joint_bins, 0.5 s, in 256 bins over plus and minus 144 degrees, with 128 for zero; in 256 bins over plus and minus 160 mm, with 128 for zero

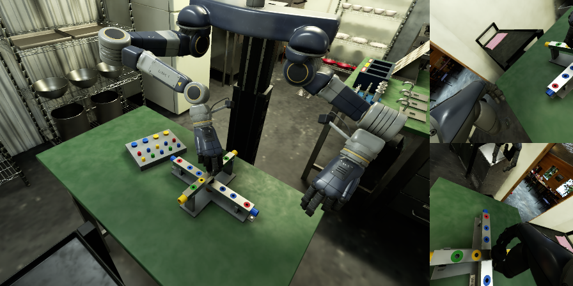R joints 18 93 -106 109 56 -48 57, 396 65 979, 0 0 -100, 63 77 0, 32, tips 15 24 124, 24 70 125, 7 70 126, -10 42 56, -22 42 51. L joints 87 68 -67 104 80 -80 -11, 442 378 1058, 0 -1 -100, -94 35 -1, 37, tips 15 -21 125, 23 -72 125, 6 -73 125, -10 -40 66, -21 -39 59. Torso joints 627. Base. Camera 881 301 1527, -69 -33 -64, -48 88 6

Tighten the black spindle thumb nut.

130 131 126 123 150 140 94 111 127 119 129 129 135 129 128 135 129 128 128 128 128 128 128 128 128 128 128 128 128 128 98 128 128 128 128 128 128 128 128 128 128 128 128 128 128 128 127 128 128 128
